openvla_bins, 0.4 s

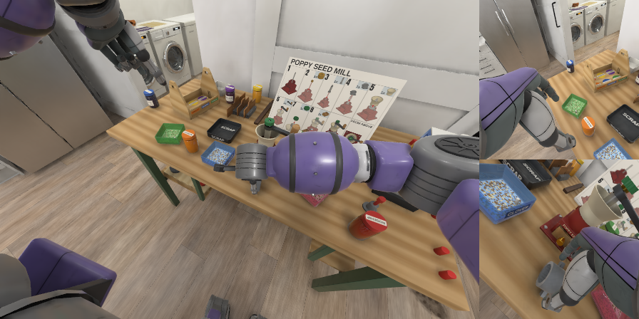R 58 69 539, 9 70 70, 28 -70 66, 47, tips 15 4 125, 15 89 126, 6 43 74, -10 41 66. L -197 -188 351, 22 41 89, 77 48 -42, 44, tips 15 -6 124, 15 -87 125, 6 -44 74, -10 -40 66. Base. Head 18 49. Camera 501, 0 -65 -76

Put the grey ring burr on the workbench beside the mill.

124 127 128 117 169 89 126 128 128 128 128 128 128 128 128 128 128 128 128 128 128 128 128 128 128 118 128 128 128 128 128 128 128 128 128 128 128 128 128 128 128 128 128
